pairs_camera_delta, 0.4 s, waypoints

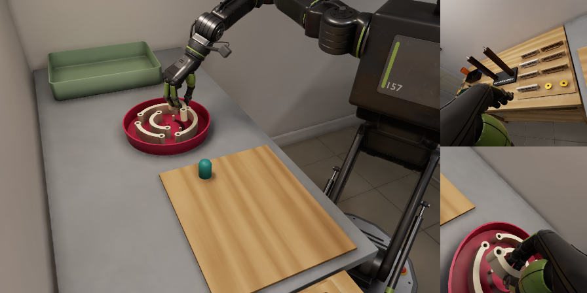R -110 -124 988, -2 79 61, -82 33 -46, 8, tips 15 35 124, 24 57 126, 6 58 125, -10 43 56, -22 41 51. L 404 40 498, -2 79 61, 57 -50 66, 96, tips 15 12 123, 21 -106 124, 4 -106 125, -13 -107 122, -28 -104 102. Base. Camera 610, 2 -79 -62

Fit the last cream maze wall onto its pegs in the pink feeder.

R: position x=-5 y=+4 z=+33 rotation rx=-0.1 ry=+9.4 rz=+6.7 grip=-8 thumb thumb_x=+2 thumb_y=+20 thumb_z=-7 index index_x=-2 index_y=-11 index_z=-4 middle middle_x=+0 middle_y=-9 middle_z=-4 ring ring_x=+0 ring_y=+0 ring_z=+0 little little_x=+0 little_y=+0 little_z=+0 | L: position x=+0 y=+0 z=+0 | base forward=+0 left=+0 turn_left=+0.0
